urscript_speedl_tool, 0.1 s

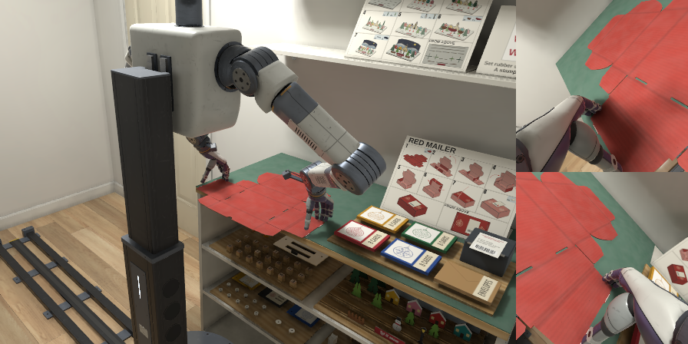R 217 706 1217, -7 99 -14, 48 15 86, 96, tips 15 -12 123, 21 106 124, 4 109 125, -13 107 122, -28 104 102. L -155 706 1542, -13 99 -10, -79 -16 -59, 96, tips 15 12 123, 21 -104 125, 4 -107 125, -13 -107 122, -28 -104 102. Base. Camera 1590, 1 40 92, 100 -4 0

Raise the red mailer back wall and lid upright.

speedl(in_tool([0.022, -0.063, -0.021, 0.00, 0.00, 0.00]), a=5) # right
rq_move(0) # right
set_thumb([0.000, 0.000, 0.000]) # right
set_index([-0.016, -0.005, -0.008]) # right
set_middle([-0.006, -0.011, -0.007]) # right
set_ring([0.000, 0.000, 0.000]) # right
set_little([0.000, 0.000, 0.000]) # right
speedl(in_tool([0.009, 0.040, -0.013, 0.00, 0.00, 0.00]), a=5) # left
rq_move(0) # left
set_thumb([0.000, 0.000, 0.000]) # left
set_index([0.000, 0.000, 0.000]) # left
set_middle([0.000, 0.000, 0.000]) # left
set_ring([0.000, 0.000, 0.000]) # left
set_little([0.000, 0.000, 0.000]) # left
set_base([0.000, 0.000, 0.00])
